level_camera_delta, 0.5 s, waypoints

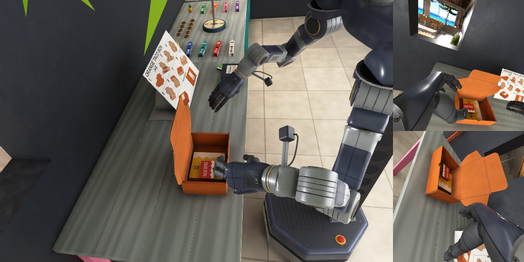R 30 731 892, -34 89 31, -67 0 -74, 96, tips 15 -9 124, 21 103 125, 4 103 125, -13 103 122, -28 103 103. L 31 554 437, -12 57 82, 99 -1 14, 48, tips 14 -15 124, 24 -78 125, 6 -79 125, -10 -41 67, -21 -39 60. Base. Camera 874, -9 70 71, 99 12 0

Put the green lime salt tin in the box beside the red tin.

R499500500500500500499t500500501i500500500m500500500r500500500l500500500 L499500500500500500499t500499500i500500500m500501500r500500500l501500500 B491508448
